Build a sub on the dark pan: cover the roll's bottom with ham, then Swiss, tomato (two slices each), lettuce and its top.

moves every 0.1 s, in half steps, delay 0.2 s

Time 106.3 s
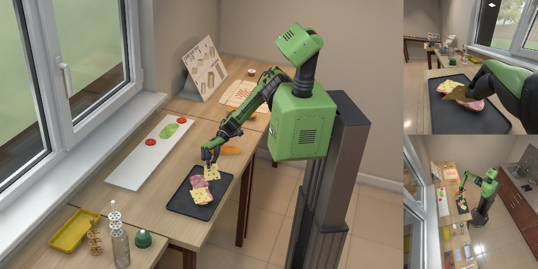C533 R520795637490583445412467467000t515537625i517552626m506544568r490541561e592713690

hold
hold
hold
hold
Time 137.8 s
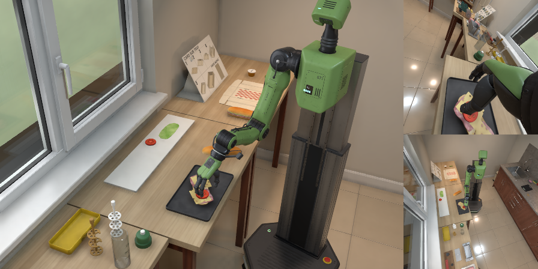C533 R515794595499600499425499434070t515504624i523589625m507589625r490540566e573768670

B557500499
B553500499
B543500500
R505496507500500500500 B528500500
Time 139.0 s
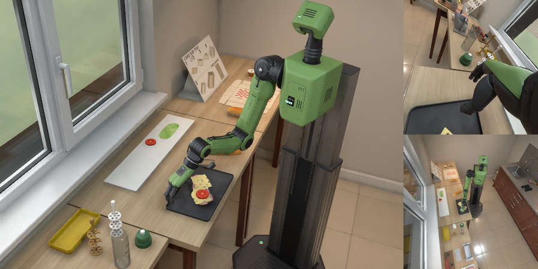C533 R486795586500600500417500445070t515504624i523589625m507589625r490540566e553768651

B500500442
B500500456
B500500474
R499500496
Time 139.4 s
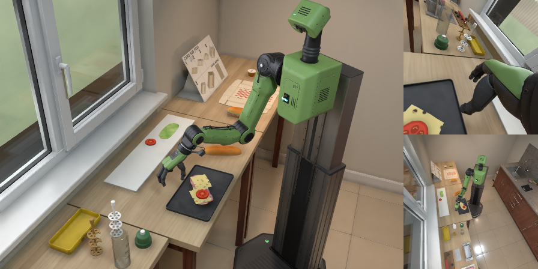C533 R478795612500600500408500461070t515504624i523589625m507589625r490540566e556768664

R500500496
hold
R500500500500500500500
hold
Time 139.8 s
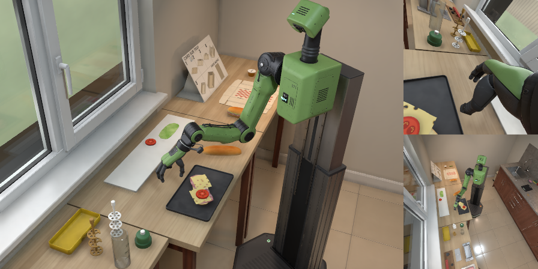C533 R477795615500600500407500464070t515504624i523589625m507589625r490540566e557768667

hold
R494496524498506507500
R485492552497512514500
R481492580496518517500
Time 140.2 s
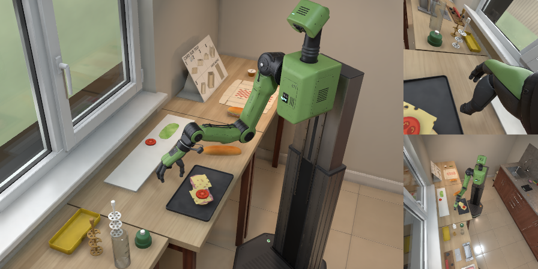C533 R477795615500600500407500464070t515504624i523589625m507589625r490540566e557768666

R476494595494524517500
R470492601491528516500
R463486601492528514500
R461482600493532509500
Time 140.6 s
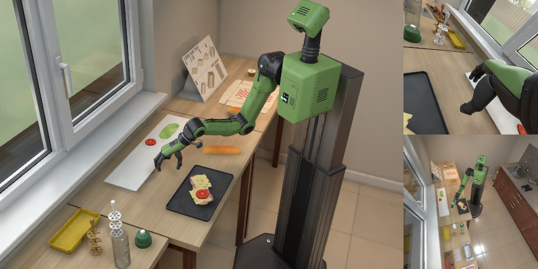C533 R473794629489599497404489475070t515504624i523589625m507589625r490540566e558767682

R462484598495534504500
R467488594496536501500
R472492590497538499500
R476494584499538496500
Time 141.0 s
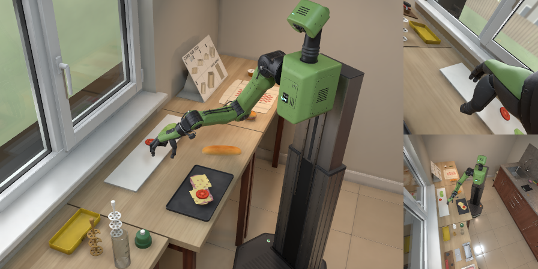C533 R465790652481598496402481501070t515504624i523589625m507589625r490540566e554761701

R480494578500538496500
R482496573500538496500
R485498570499538496500
R486500565499538496500
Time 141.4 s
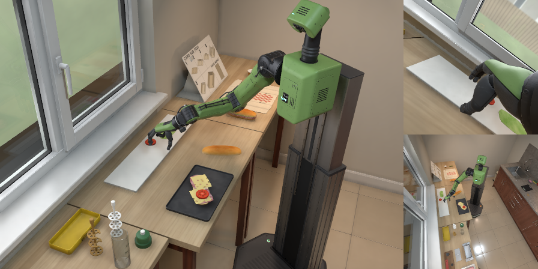C533 R461790669483598499405484528070t515504624i523589625m507589625r490540566e550754710

R489502562500538496500
R489504557500538496500
R491508555499538496500
R492512552499536496500
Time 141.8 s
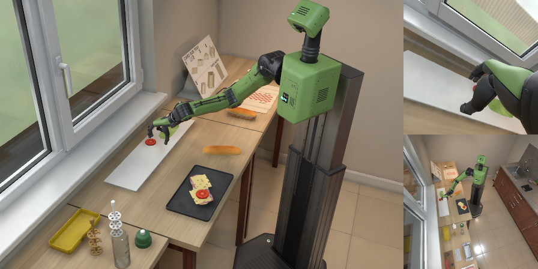C533 R458790682486599503416486553070t515504624i523589625m507589625r490540566e546750713

R492514548498536494500
R491518544498536494500
R487522539495538493500
R481528541495538493500
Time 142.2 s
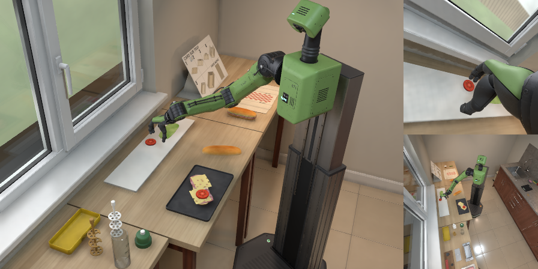C533 R456793692490599504433490573070t515504624i523589625m507589625r490540566e543749712

R476530545495536493500
R474534555498532494500
R472536562498528494500
R480538550499520496500
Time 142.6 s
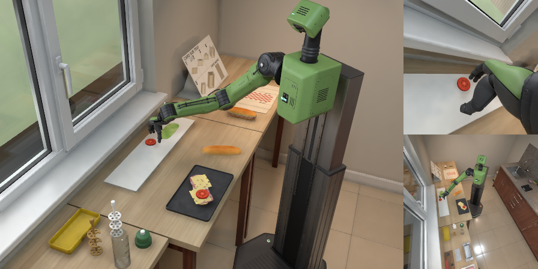C533 R452799701496600503454495589070t515504624i523589625m507589625r490540566e537749705

R490536531497512497500
R499522515
hold
R503498501
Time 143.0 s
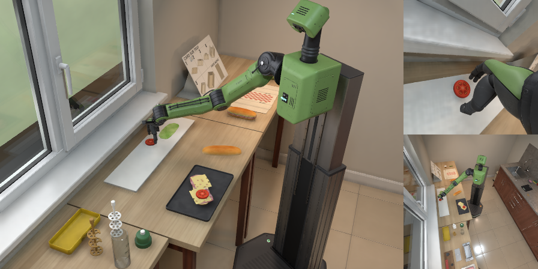C533 R449807710500600501466499594070t515504624i523589625m507589625r490540566e530747700

hold
hold
hold
R500500500
R498500501
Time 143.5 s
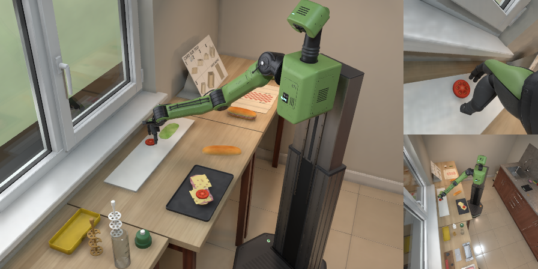C533 R449807710499600501466499594070t515504624i523589625m507589625r490540566e530747701

hold
hold
hold
R489514506500486500500
R480528510500474500500
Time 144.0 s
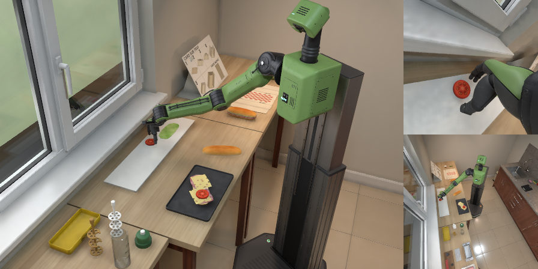C533 R449808710499600501466499594070t515504624i523589625m507589625r490540566e530747700

R482532509500474500500
R491526504500480500500
R496518501500488500500
R500510500500494500500
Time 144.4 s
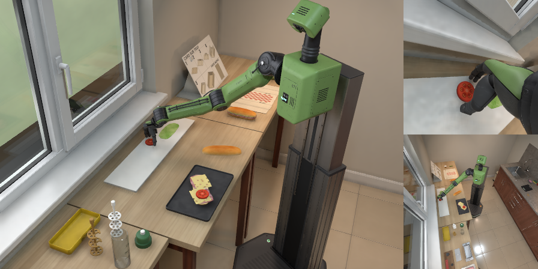C533 R445813712499600501452499588070t515504624i523589625m507589625r490540566e530747700

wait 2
Rt500500501
hold
Rt501506500i500495500m500496500
Rt501504500i500494500m500495500
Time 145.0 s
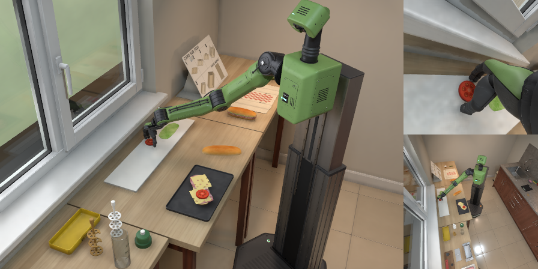C533 R445814712499600501448499586070t515504624i523589625m506590625r490540566e530747700

R503502501t501504500i500494500m500495500
Rt502505500i500494500m500495500
Rt502505500i500495500m500495500
Rt502505500i500495500m500495500
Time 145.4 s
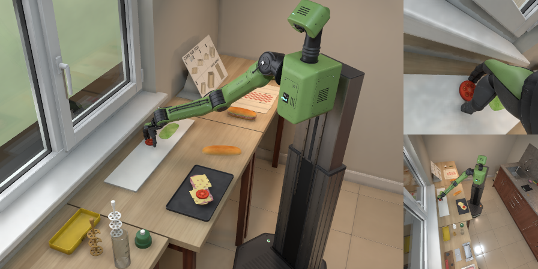C533 R445814711500600501448499586064t513506624i523584625m506585625r490540566e530747699

Rt501506500i500495500m500495500
Ri500495500m500495500
Rt501506500i500496500m500495500
R502500506t501501500i500501500m500495500
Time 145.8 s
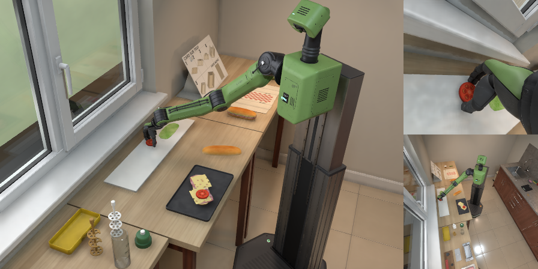C533 R445814711499600501448499586055t514509624i523577625m506580625r490540566e530747699

Rt501503500i501500500m500499500
R501498504500502500500t501504500i500499500r500500499
R503494501500504500500t500505500r500500498
R503490501500506500500t500505500i500498500m500499500r500500497
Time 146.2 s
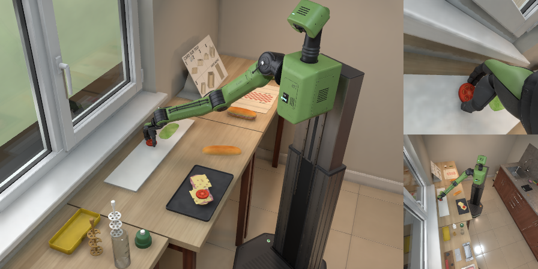C533 R445814712499600501448499586052t515509624i524576625m506576625r490540566e530747699

R503486501500506500500
R507482497500512500500m500498499
R513476495500518500500t499503500
R517466494500526500500
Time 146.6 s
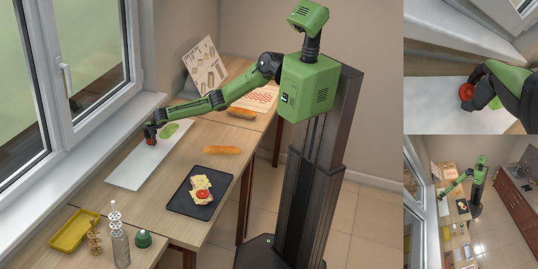C533 R445813712500600501451499587051t515511624i524575625m506577625r490540563e530747700

R517460494500530500500
R509456495500530500500
R504458499500526500500
R500472500500516500500
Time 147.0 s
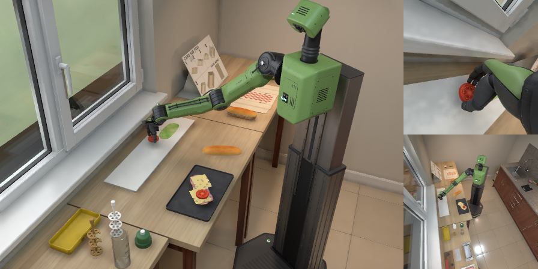C533 R448807711499600501464499593050t514511624i524575625m506576625r490540563e530746700

R500488500
hold
hold
R515500477499494498500
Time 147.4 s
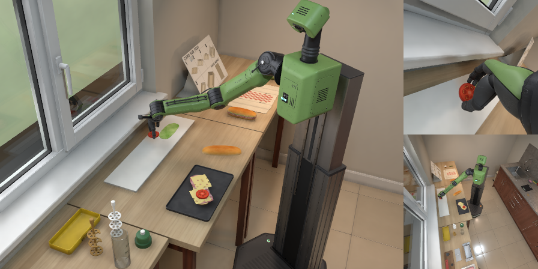C533 R449801710499600501479499598050t514511624i524575625m506576625r490540563e527744700

R531500452499488498500t501504500i500498500m500498500
R546500434500480500500
R552498429498472501500
R551500432497468499500
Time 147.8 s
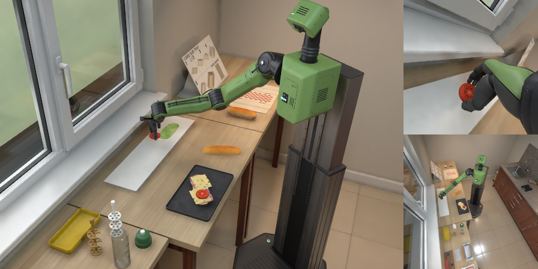C533 R450801707500600501476499597049t514511624i524575625m506576625r490540563e530746700

R544500436497466497500
R538502443497464497500
R536502448497464499500
R533500451497464499500
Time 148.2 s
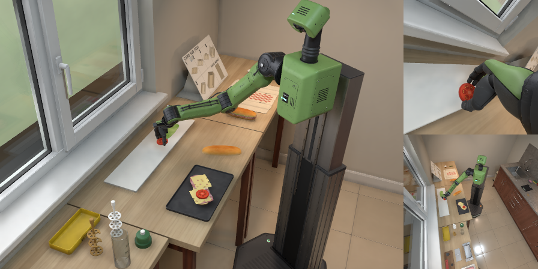C533 R462800692500600500455500589049t515512624i524574626m507576625r490540563e540752704

R532500454497466499500
R530500455499466498500
R530502455499464498500
R528500455499464498500
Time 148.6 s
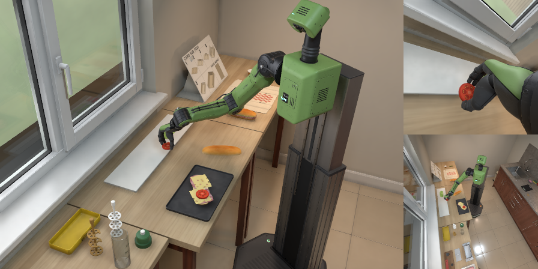C533 R469800683501600499434501575048t515512624i524574626m507576625r490540563e547755706

R529500457500466500500
R529500457500466500500
R531500456500464500500
R532500454500464500500
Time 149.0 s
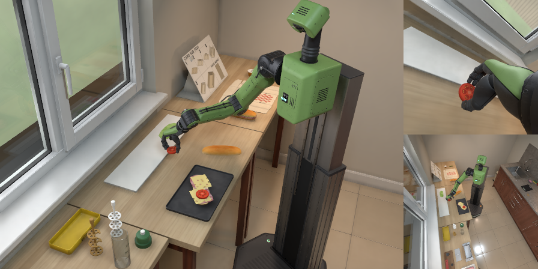C533 R475800674502600499417502556048t515512624i524574626m507576625r490540563e553757707

R532502454500466500500
R532502454500466500500
R533502456501466502500
R536502452501464502500t499503500
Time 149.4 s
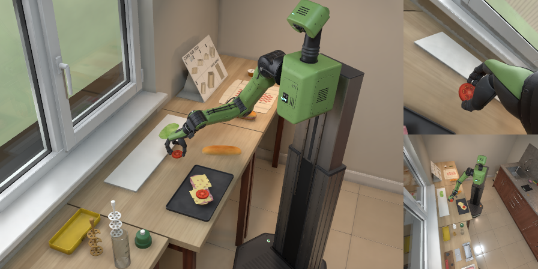C533 R481800665502600500406502533048t515512624i524574626m507576625r490540563e559759707

R537502452501464502500
R539502451501466502500
R539504451501466502500
R542506448501464502500
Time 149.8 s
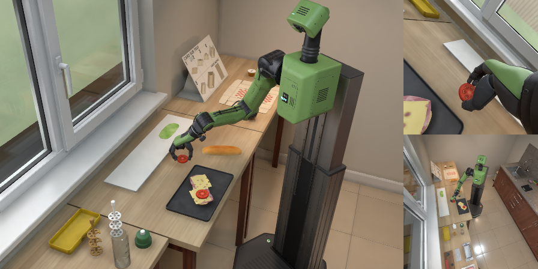C533 R488800656501600501400501508048t514512624i524574626m507576625r490540563e565762705

R545506445501464502500
R548506439499466503500
R550510434496466501500
R549520432496470500500
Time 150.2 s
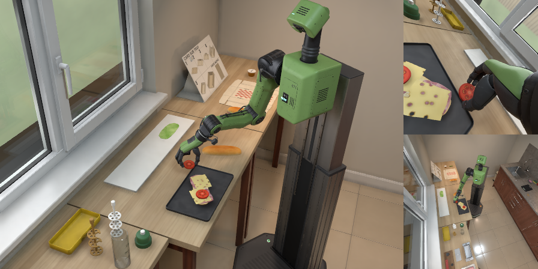C533 R496801646499600502402500482048t514512624i524574626m507576625r490540563e573766700

R543530437496476500500
R532538454499482498500
R521538475501488497500
R511524489501494497500
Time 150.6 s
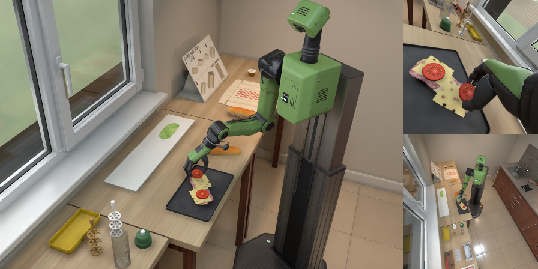C533 R505804633498600499408498462048t514512624i524574626m507576625r490540563e584769689

hold
R501500497
hold
Rt501504500i499497500m500498500
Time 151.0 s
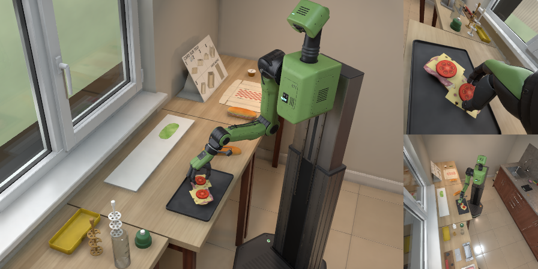C533 R508809629500600500410500457048t514512624i524574626m507576625r490540563e587770685

R500500500
Rt501502500i500499500m500499500
R500498500t499500500i501501500m500501500
R500496500t499498500i501502500m500502500
R500492500t499497500i500503500m500503500
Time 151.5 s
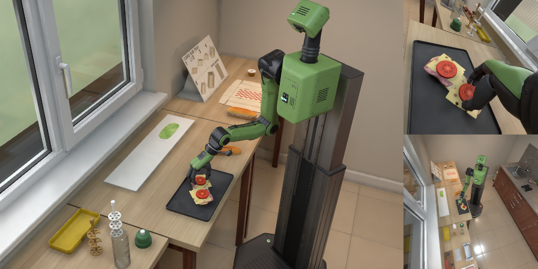C533 R508809629500600500410500457047t514512624i523573626m507575625r490540563e587770685

R500482500t500496500i500505500m500505500
R500468500500502500500t501491500i500514500m500512500r500500502
R500450500t501494500
R500434500500504500500t501497500r500500502
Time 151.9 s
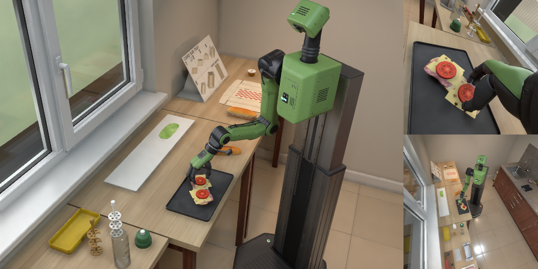C533 R508808629500600500410500457053t513510624i524577626m507579625r490540563e587770685

R500440500i499502499r500500502
R500468500
hold
R500500500
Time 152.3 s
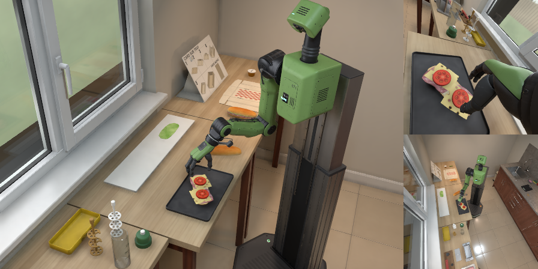C533 R508796629500600500409499459070t514504624i524589626m507589625r490540565e584770685

hold
B500500497
B500500491
B500500480
B500500469
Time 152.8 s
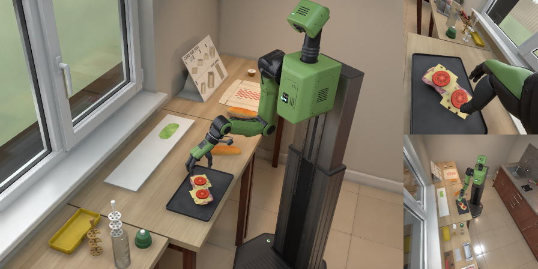C533 R508795629500600500409500459070t515504624i523589625m507589625r490540566e584770685

R501500502 B500500459
B500500450
B500500442
B500500434
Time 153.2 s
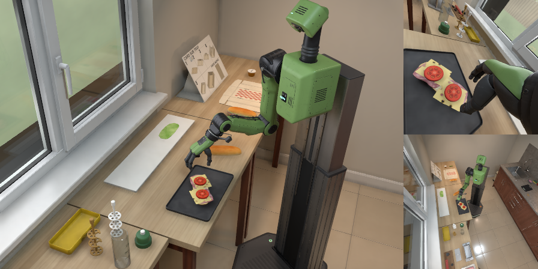C533 R507795638500600500406500466070t515504624i523589625m507589625r490540566e587770687

R501500502 B500500428
B500500423
B500500419
B500500416
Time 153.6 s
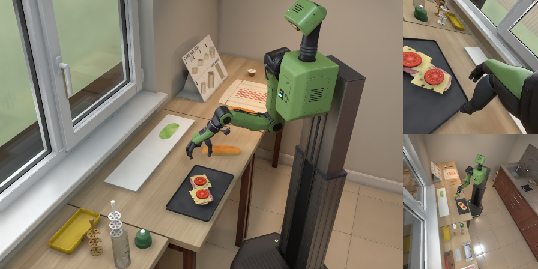C533 R508795659500600500401500484070t515504624i523589625m507589625r490540566e596770693

B500500415
B500500416
B500500418
B500500420
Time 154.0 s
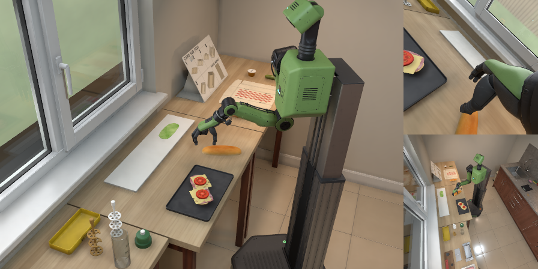C533 R515795685500600500400500508070t515504624i523589625m507589625r490540566e608770697

B500500425
B500500431
B500500438
B500500446
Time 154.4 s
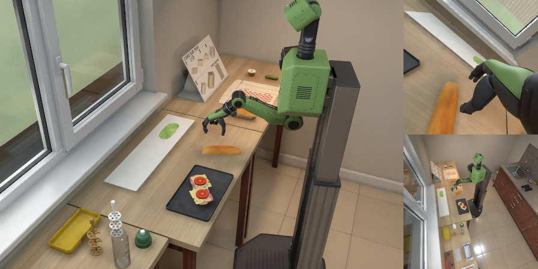C533 R528795708500600500405500530070t515504624i523589625m507589625r490540566e621770698

B500500455
B500500464
R498500501 B500500474
B500500485
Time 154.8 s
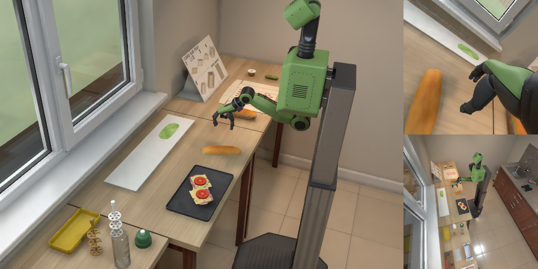C533 R539795722500600500411500545070t515504624i523589625m507589625r490540566e630770697

R497500499
hold
hold
hold
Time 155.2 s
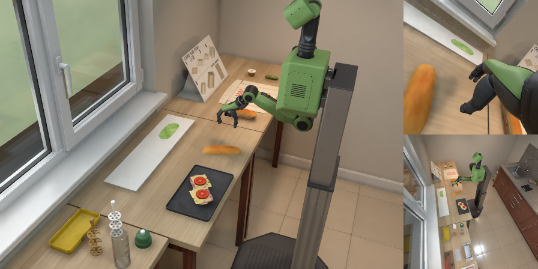C533 R543795726500600500413500550070t515504624i523589625m507589625r490540566e632770697

hold
Ri500501500
Rt500497500i498504501m499490497
Rt501492500i496510500m498473486
Rt500487499i493512499m499459465
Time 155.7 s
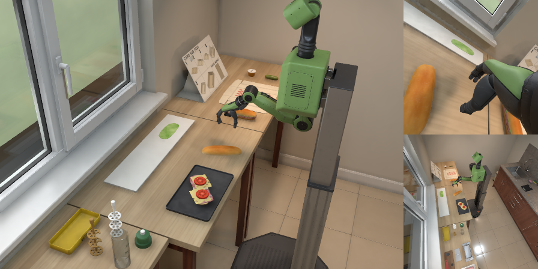C533 R543795726500600500413500550070t515504624i523589625m507589625r490540566e632770697

Rt501487498i494511498m500469459
Rt500492499m501484469
Rt500496499
Rm501498493
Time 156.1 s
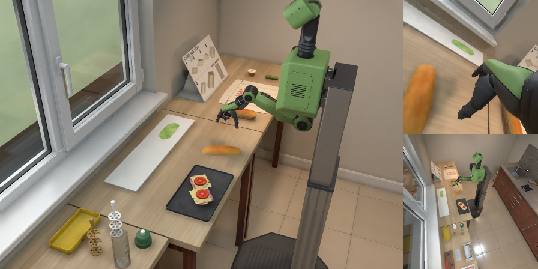C533 R543795726500600500413500550070t515490623i516604624m505546586r490540566e632770697

hold
Rt500505501i499496501m500500497
R482496504501500504500t500513502i499484502
R457492510502498512500t500515501i500483501
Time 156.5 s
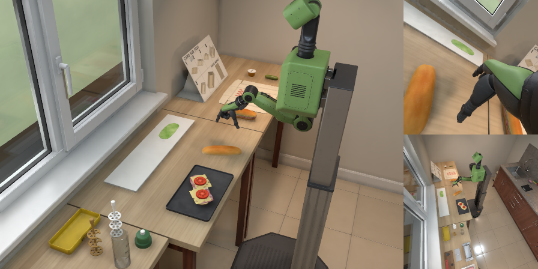C533 R543795726500600500413500550072t515488623i516605624m506543575r490540566e632770697

R431492515505496519500t500511501i500487500
R413498520508494522500i500490500
R402498524509492524500i500494500
R398498525512492526500t500501498i500496500
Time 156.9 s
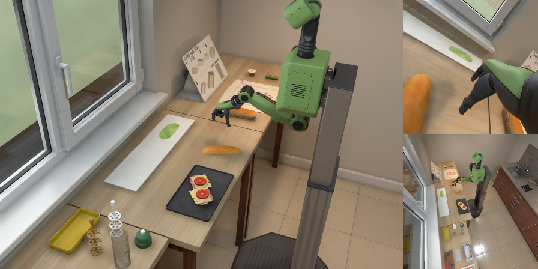C533 R533794728490599503413490548046t515504627i515587625m506544574r490540566e627771697

R396500524511494524500t500507499
R395504522507494519500t500504500i500493500
R394508520505494513500t500499500i500499500
R391510517502494506500t500501500i500499500
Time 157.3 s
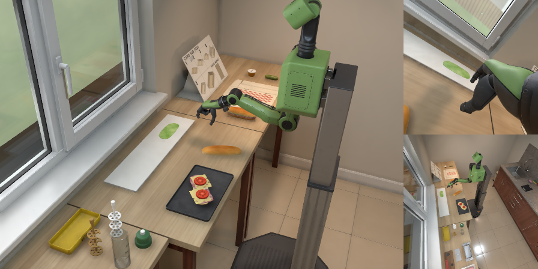C533 R511794734474596509413473542040t515508624i515581625m506544574r490540566e615771698

R391512517500494500500t500514499i501490499m500500498r500500498
R391512517499496496500t500504500i500502500m501500500r500500499
R392514519498496494500t500501500r500500501
R394516518498496494500m500500501r500500501
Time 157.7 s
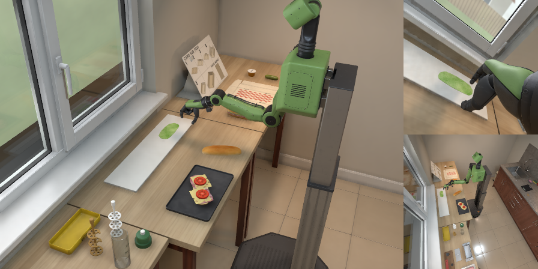C533 R491796737471595509413470539034t515511625i515577625m506544574r490540566e595768700

R408522517499496496500
R426528513
R452534509499498498500
R474534505
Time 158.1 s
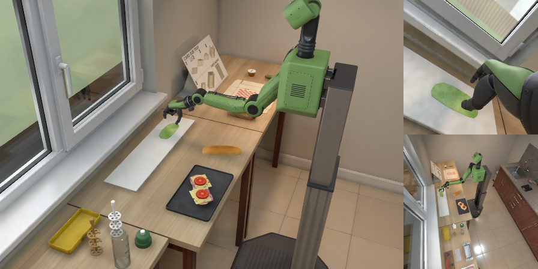C533 R468800741475597507411474536035t515512625i515581625m506544574r490540566e574757706

R493526503499500498500
R498512501499500498500
hold
R500500500
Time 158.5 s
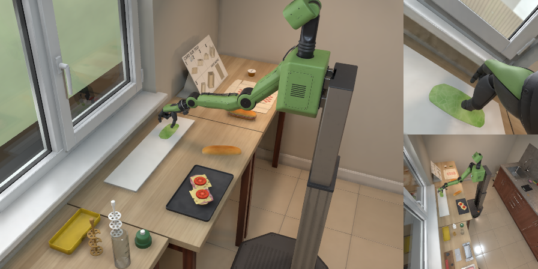C533 R463806742476597506410475536035t515512625i515581625m506544574r490540566e565749709

hold
hold
hold
R501502502
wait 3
